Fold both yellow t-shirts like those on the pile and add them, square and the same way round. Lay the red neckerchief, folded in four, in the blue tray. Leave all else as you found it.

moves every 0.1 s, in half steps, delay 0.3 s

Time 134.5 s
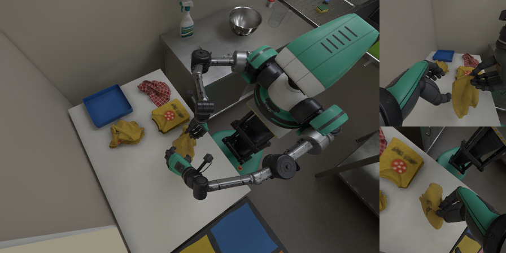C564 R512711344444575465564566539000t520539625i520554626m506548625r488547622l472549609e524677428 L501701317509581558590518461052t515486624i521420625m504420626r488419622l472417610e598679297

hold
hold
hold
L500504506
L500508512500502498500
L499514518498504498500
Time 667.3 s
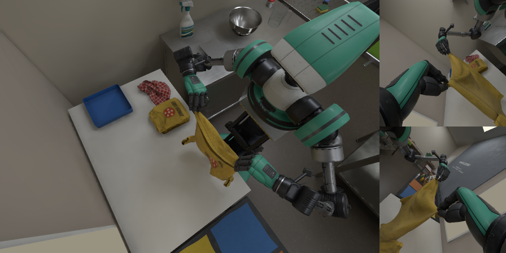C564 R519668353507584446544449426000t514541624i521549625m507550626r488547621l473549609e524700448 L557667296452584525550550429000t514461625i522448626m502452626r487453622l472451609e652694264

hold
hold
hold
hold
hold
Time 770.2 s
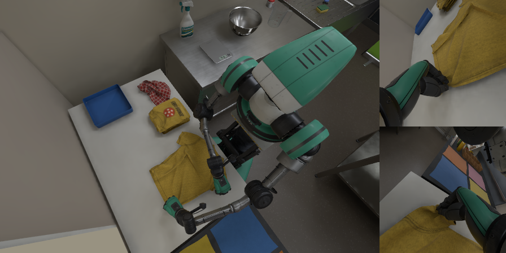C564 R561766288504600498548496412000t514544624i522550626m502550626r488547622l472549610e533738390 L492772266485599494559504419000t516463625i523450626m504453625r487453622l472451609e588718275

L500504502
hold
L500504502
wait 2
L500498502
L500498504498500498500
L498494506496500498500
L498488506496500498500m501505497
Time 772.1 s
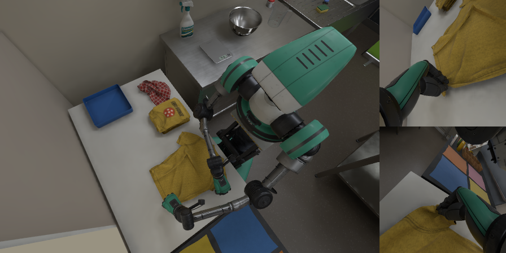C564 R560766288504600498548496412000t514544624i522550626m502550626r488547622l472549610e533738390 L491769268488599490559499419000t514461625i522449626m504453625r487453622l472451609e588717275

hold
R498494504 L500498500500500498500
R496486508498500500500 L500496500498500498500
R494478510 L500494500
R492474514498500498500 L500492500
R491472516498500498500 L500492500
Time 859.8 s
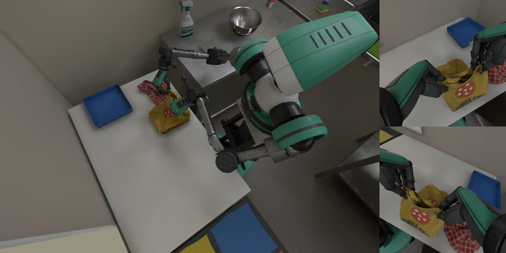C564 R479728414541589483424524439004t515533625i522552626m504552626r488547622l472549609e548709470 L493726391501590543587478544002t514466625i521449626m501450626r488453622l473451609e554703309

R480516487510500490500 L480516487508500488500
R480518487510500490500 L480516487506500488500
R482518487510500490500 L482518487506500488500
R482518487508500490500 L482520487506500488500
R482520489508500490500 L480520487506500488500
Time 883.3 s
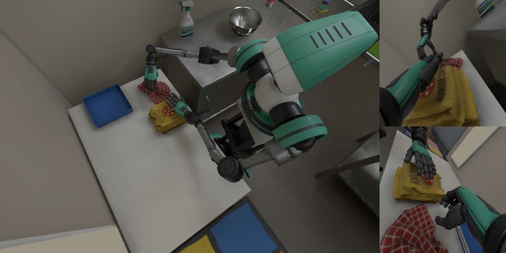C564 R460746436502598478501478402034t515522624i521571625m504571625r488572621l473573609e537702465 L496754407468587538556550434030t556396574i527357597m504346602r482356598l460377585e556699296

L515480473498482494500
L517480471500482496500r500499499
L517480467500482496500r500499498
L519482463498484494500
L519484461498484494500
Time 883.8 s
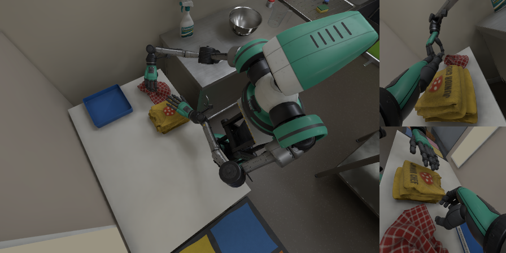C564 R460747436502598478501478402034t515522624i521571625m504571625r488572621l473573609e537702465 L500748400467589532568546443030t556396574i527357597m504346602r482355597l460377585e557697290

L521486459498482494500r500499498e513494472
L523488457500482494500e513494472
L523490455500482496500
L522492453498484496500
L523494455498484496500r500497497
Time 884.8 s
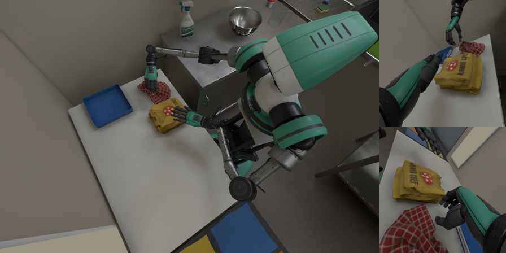C564 R460746436502598478501478402034t515522624i521571625m504571625r488572621l473573609e537702465 L510742379466592521585540466030t556396574i527357597m504346602r482355598l460377585e567697276

Le496496502
Lr500501500
Lt501500500r500501501
Lt514511507i499506507m500504504r500502502
Lt522538524i497514514m500513511r501508508l501502503
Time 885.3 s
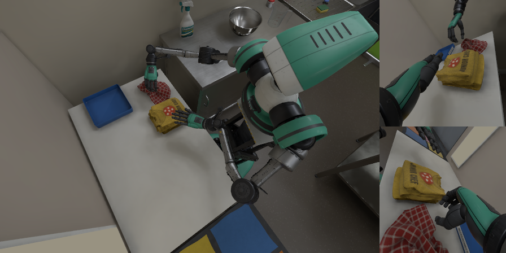C564 R460747436502598478501478402034t515522624i521571625m504571625r488572621l473573609e537702465 L511743376467592520586538468030t556396574i527357597m504346602r482354596l460377585e567696275

Lt508567541i495529523m500527519r503521517l504505507
Lt470586542i496529519m500537517r504526518l508511512
Lt441578525m500527511r504527515l509514512
Lt454546508i499510505m500516504r502518508l506509508
Lt478523497m500508501
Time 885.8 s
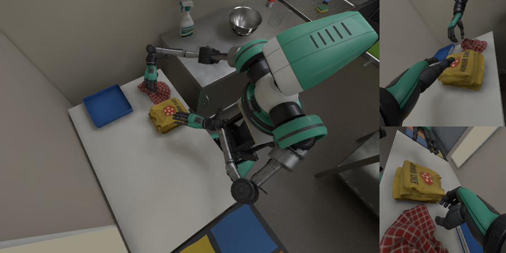C564 R460747436502598478501478402034t515522624i521571625m504571625r488572621l473573609e537702465 L511743377467592520586538467059t574447608i523379617m504368618r485370610l463381590e567696275

Lt490509497l502504503
R502502498
R506512494504502500500
R510526490506504500500 Lt498500500
R514538488508506500500
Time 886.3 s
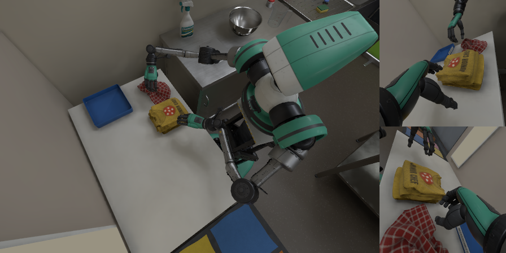C564 R460747436502598478501478402034t515522624i521571625m504571625r488572621l473573609e537703465 L511743377467592520586538467096t518512623i521396625m504393625r487393621l471395602e567696275

R517548483510506500500
R517552481512506500500
R515552479512508500500
R513552480510506500500
R511552480510504500500
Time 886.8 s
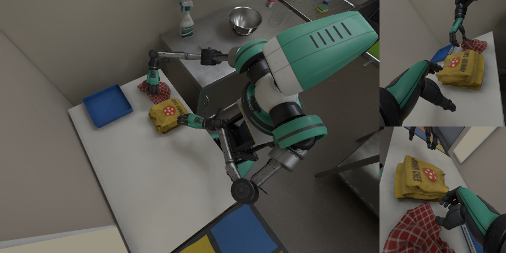C564 R463756433502599485496485401034t515522624i521571625m504571625r488572621l473573609e542708466 L511743377467592520586538467096t515512623i521396625m504393625r487393621l472395602e567696275

R509546482508504500500
R508538486506502500500
R506530490504502500500
R504520494504502500500
R502510496
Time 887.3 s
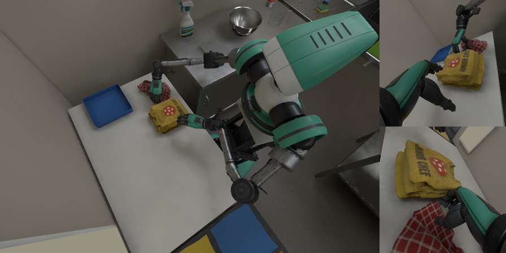C564 R466768429502600494492494401034t515522624i521571625m504571625r488572621l473573609e545711465 L511743376467592520586538468096t515512623i521396625m504393625r487393621l472395602e567696275

hold
hold
hold
hold
hold
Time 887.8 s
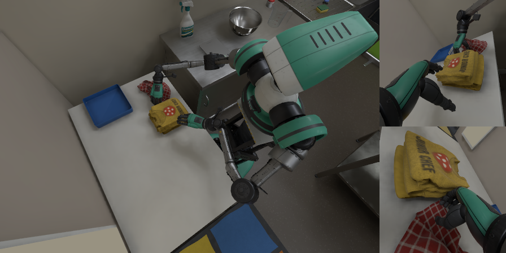C564 R467773427502600496491496400034t515522624i521571625m504571625r488572621l473573609e546713464 L511743377467592520586538467096t515512623i521396625m504393625r487393621l472395602e567696275

Ri500502500
hold
hold
hold
hold
Ri501501500
hold
hold
hold
hold
hold
hold
hold
hold
Ri500501501
hold
Ri499501500
hold
hold
hold
hold
R500498500
Ri501500500
hold
hold
hold
hold
hold
hold
hold
hold
hold
hold
Ri500499500
hold
hold
hold
Ri500501500
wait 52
R500502500
hold
R500504502
R500506502500498502500
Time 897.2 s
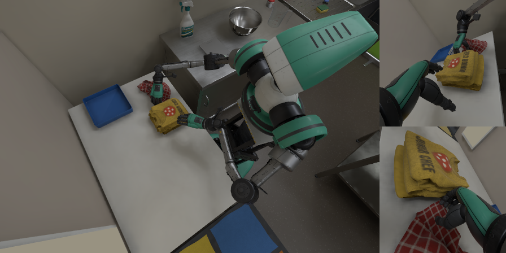C564 R467773427502600496491497400034t515522624i521571625m504571625r488572621l473573609e546713464 L511743377467592520586538468096t515512623i521396625m504393625r487393621l472395602e567696275

R500506502
R500504502
R500504502
hold
hold
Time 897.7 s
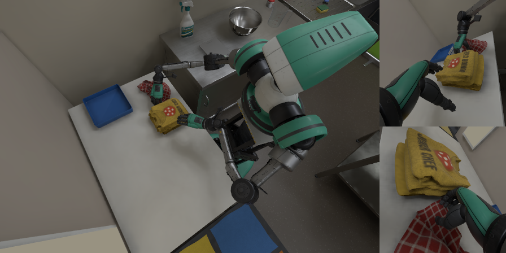C564 R467774428501600496492496400034t515522624i521571625m504571625r488572621l473573609e546713464 L511743376467592520586538468096t515512623i521396625m504393625r487393621l472395602e567696275

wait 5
R500502500
hold
R500504500
R500506500
R500506500
R500504500
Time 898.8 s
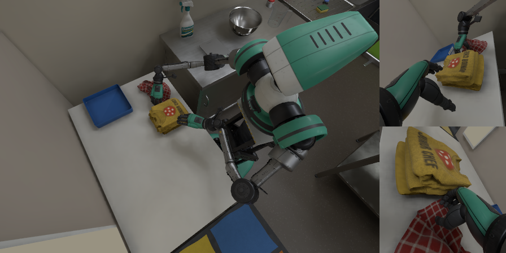C564 R467775428501600496492496400034t515522624i521571625m504571625r488572621l473573609e545713464 L511743376467592520586538468096t515512623i521396625m504393625r487393621l472395602e567696275

R500504500
R500506500
hold
Rt499501500
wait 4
Rt498501500
Rt499503500i500497500m500497500r500498500l500497500
R502504500t499505500i500495500m500495500r500496500l500495500
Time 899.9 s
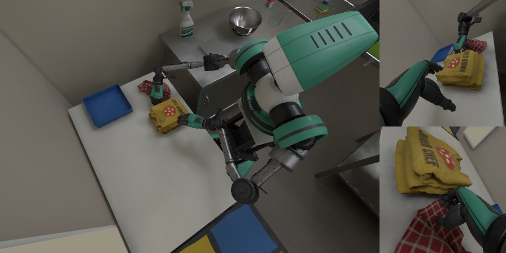C564 R467776428501600497492497400033t515523624i521571625m504571625r488571621l473573609e545713463 L511742376467592520586539468096t515512623i521396625m504393625r487393621l472395602e567696275

Ri500495500m500495500r500496500l500495500
Rt500504500i500495500m500495500r500496500l500495500
Rt501504500i500495500m500495500r500496500l500495500
Rt501504500i500495500m500495500r500496500l500495500
Rt501504500i500495500m500495500r500496500l500495500
Rt500504500i500495500m500495500r500496500l500495500
Rt500505500i500494500m500495500r500496500l500495500
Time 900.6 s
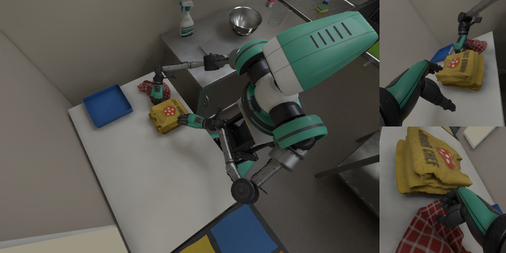C564 R467776428501600497492497400020t515528624i521563626m504563625r488565621l472565609e545713463 L511742376467592520586538468096t515512623i521396625m504393625r487393621l472395602e567696275

Rt500505500i500494500m500495500r500496500l500495500
Rt500505500i500494500m500495500r500496500l500495500
Rt500505500i500494500m500494500r500496500l500495500
Rt500505500i500494499m500494500r500496500l501495500
Rt500505500i500494499m500494500r500495500l501495500
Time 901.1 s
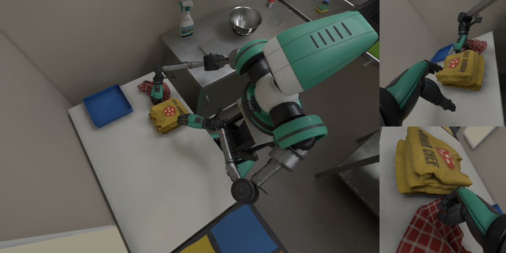C564 R467776428501600497492497400005t515534624i521554626m504555626r488559621l472557609e545713463 L511742376467592520586538468096t515512623i521396625m504393625r487393621l472395602e567696275

R500506500t500506500i500497499r500495500
Rt500507499r500495500l500498500
R502506500t500508499m500499499r500495500
Ri499497499m500498499
Rt502514495i498492497m500496498
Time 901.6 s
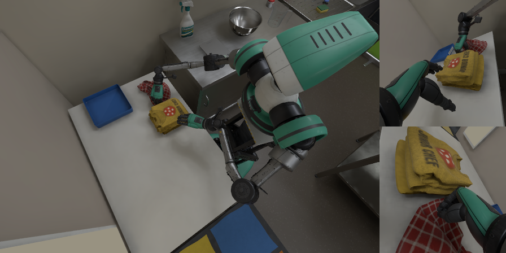C564 R467776428501600496492497400000t515540625i522550625m504547626r488551622l473549609e545713463 L511742376467592520586539468096t515512623i521396625m504393625r487393621l472395602e567696275

Rt503522490i498487494m501494496
Rt503525489i498485494m501493496
hold
Rt504522490
Rt504521490
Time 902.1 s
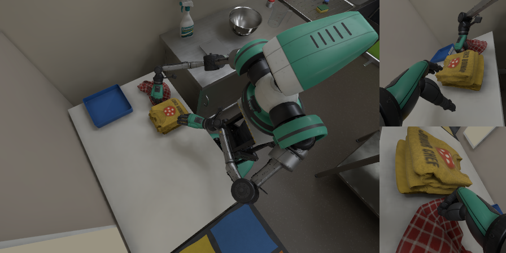C564 R467776428501600497492497400000t514544624i522550626m504546625r488547622l472549609e545713463 L511742376467592520586538468096t515512623i521396625m504393625r487393621l472395602e567696275

hold
R500504500
hold
R500506500
hold
hold
hold
hold
hold
R500504500
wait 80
R500500502
R500498502
R500494502
R500488504
R500484504498502500500
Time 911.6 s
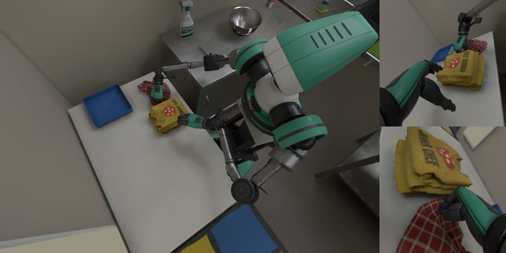C564 R467776428501600496492497400000t514545624i520551626m503546625r488547621l472549609e545713463 L511743376467592520586538468096t515512623i521396625m504393625r487393621l472395602e567696275

R500484504
R500484504
R500484504500500498500t501498500i501499499m501504500r500504500l500504500
R500486502
R500488502t501500500i500498499
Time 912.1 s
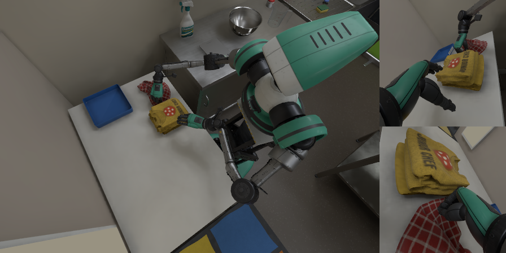C564 R467773429501600496491496401000t514545624i520551626m503546625r488547621l472549609e546713465 L511742376467592520586538468096t515512623i521396625m504393625r487393621l472395602e567696275

R500490502t501510497i499493498m500499499
R500494502t501505499i499496499m500500499
Rt500502499i500497499m500501500
Rt500501500
Rt500502499
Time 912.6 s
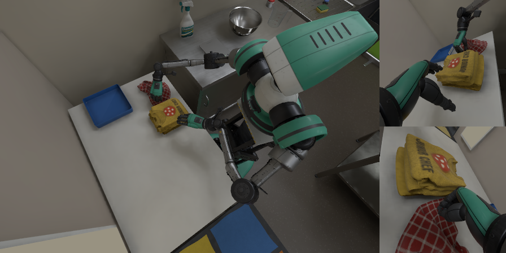C564 R467770430502600496491496401000t515545624i521553626m504549625r488551621l472553609e546712465 L511743376467592520586538468096t515512623i521396625m504393625r487393621l472395602e567696275

hold
hold
hold
hold
Rm500499500
Rt500502499
hold
hold
hold
hold
hold
hold
hold
hold
Rt500502499
hold
hold
Ri500498499
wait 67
R500494502500502500500t499498500i500502501m500504501r500503501l499503501
R500486504t499482502i502517503m500518503r499512502l497515503
R498480508500504500500t500470502i502534502m499537503r499530501l500527502
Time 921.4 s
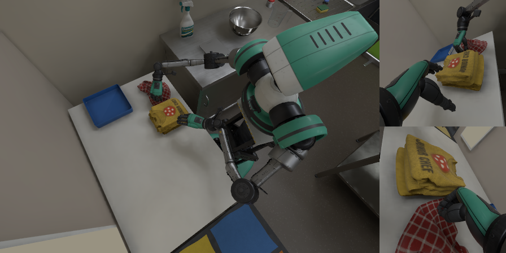C564 R467770430502600495491496401000t515543623i522552626m504549625r488551622l472553609e545712465 L511743376467592520586538468096t515512623i521396625m504393625r487393621l472395602e567696275

R498476510500504500500t500464500i500531499m500534499r500532499l502526499
R498476512502506500500i498517498l501518497
R498478514502506500500i498508498r501511499l502509498
R499484516500506502500i499504498
R499490516t501499500i499502499l500508498
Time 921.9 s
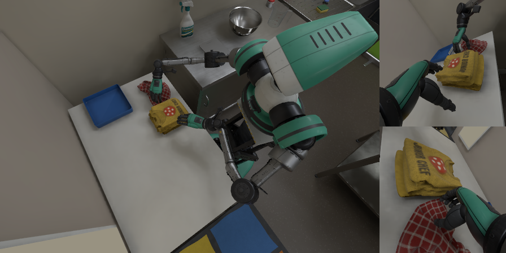C564 R466765432502600496487496401065t514507625i523587627m504588626r487585622l472582611e546710468 L511743376467592520586538468096t515512623i521396625m504393625r487393621l472395602e567696275

R501494518500506500500
R501496520500508500500t501501500
R501498524500508500500i500499500
R501500526500506500500
R503500528500508500500
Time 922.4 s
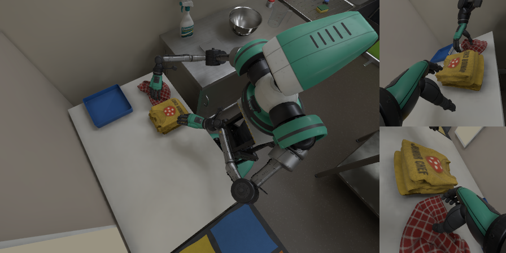C564 R466762436501600496482496402072t515503624i521590626m504590625r488589622l473590609e548710470 L511743376467592520586538468096t515512623i521396625m504393625r487393621l472395602e567696275

R503500528500508500500
R503498524500508500500
R501500520500508500500
R500502514
R500506510502504500500
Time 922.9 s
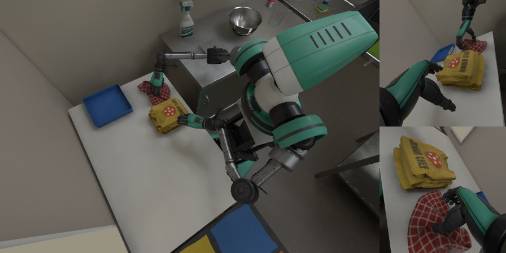C564 R466763444501600496475496403071t515504624i521590626m504590625r488590622l473590609e551709473 L511743377467592520586538467096t515512623i521396625m504393625r487393621l472395602e567696275

R500514506
R502522504
R502526502
R500526502
R500524500
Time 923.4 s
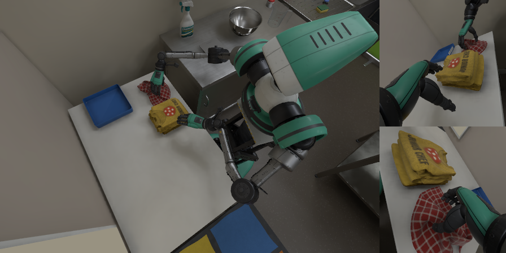C564 R466765446501600497471497404071t515504624i521590626m504590625r488590622l473590609e551709474 L511743376467592520586538468096t515512623i521396625m504393625r487393621l472395602e567696275

R500524500
R500520500
R500516500
R500512500
R500510500
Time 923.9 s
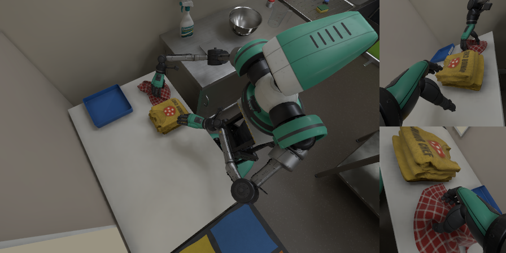C564 R466772446501600497472497404071t515504624i521590626m504590625r488590622l473590609e551711472 L511743376467592520586538468096t515512623i521396625m504393625r487393621l472395602e567696275

hold
hold
hold
hold
hold
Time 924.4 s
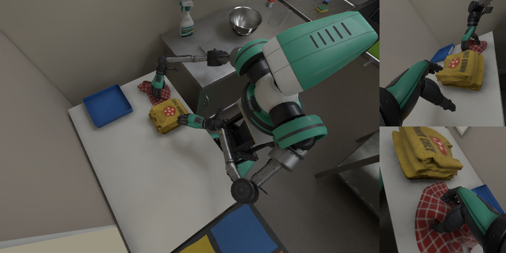C564 R466774446501600497471497404071t515504624i521590626m504590625r488590622l473590609e551711471 L511743377467592520586538468096t515512623i521396625m504393625r487393621l472395602e567696275

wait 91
Rt500503500i500501500m500499500l500499500
Rt500506500i500497500m500495500r500496500l500496500
Rt500506500l500497500
Rt500506500i500497500m500495500r500496500l499500499
Rt500505500i500497500m500495500r500496500l499502499
Rt500505500i500497500m500495500r500495500l499503498
Rt500504500i500496500m500495500r500495500l499506498
Rt500504500i500496500m500495500r500495500l499508498
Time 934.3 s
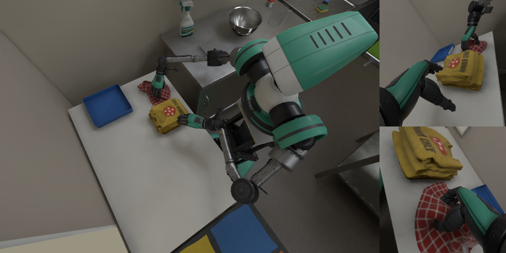C564 R466774446501600497471497404061t515510624i521587626m504585625r488586622l474583611e551711471 L511743377467592520586538468096t515512623i521396625m504393625r487393621l472395602e567696275

Rt500504500i500496500m500495500r500495500
Ri500496500m500495500r500495499
Rt499503500i500495500m500495500r500494499
Rt499503500i500495500m500495500r500495500
Rt500503500i500494500m500495500r500496500
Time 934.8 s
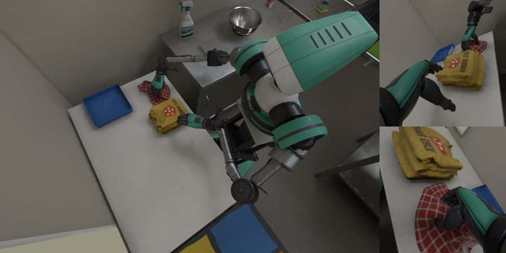C564 R466774446501600497471497404046t516517624i521580626m504576625r488577622l472589609e551711471 L511743377467592520586538468096t515512623i521396625m504393625r487393621l472395602e567696275

Rt500503500i500494500m500495500r500495500
Rt500503500i500494500m500495500r500495500
Rt500503500i500493500m500495500r500495500
Rt500503500i500493500m500495500r500495500
Rt500503500i500493500m500495500r500495500
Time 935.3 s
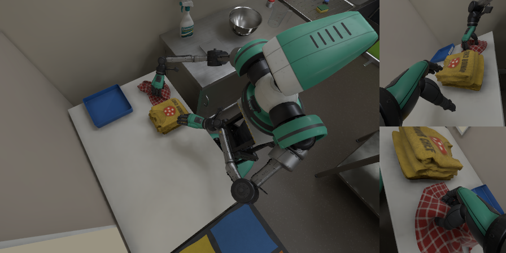C564 R466774446501600497471497404033t515521624i521572626m504567625r488569621l472590609e551711471 L511743377467592520586538468096t515512623i521396625m504393625r487393621l472395602e567696275

Rt500503500i500493500m500495500r500495500
Rt500504500i500493500m500495500r500495500
Rt500504500i500493499m500494499r500495500
Rt500504500i500493499m500494500r500495500
Rt500504500i500494500m500495500r500495500
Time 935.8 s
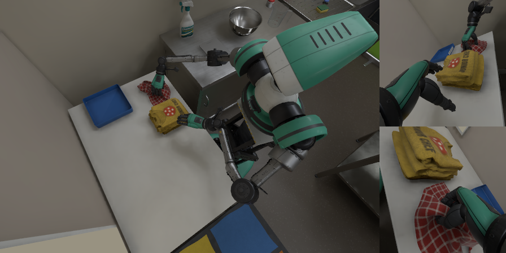C564 R466774446501600497471497404019t515526624i521561626m504559626r488561622l472590609e551711471 L511743377467592520586538468096t515512623i521396625m504393625r487393621l472395602e567696275

Rt500504500i500495500m500495500r500495500
Rt500504500i500494499m500495500r500495500
Rt500504500i500495499m500495500r500495500
Rt500504500r500495500
Rt500504500
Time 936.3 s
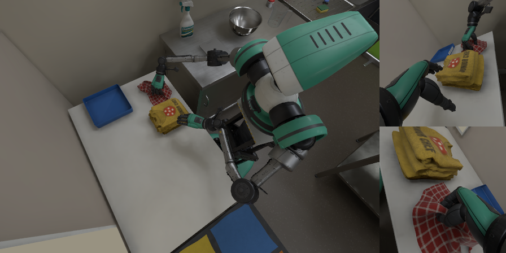C564 R466774446501600497471497404004t515532624i521551626m504551625r488553622l472590609e551711471 L511743377467592520586538468096t515512623i521396625m504393625r487393621l472395602e567696275

Rt500506500
Rt500507500
Rt500508499
Rt501510497i499495498m500497499
Rt502519493i498490496m501495497
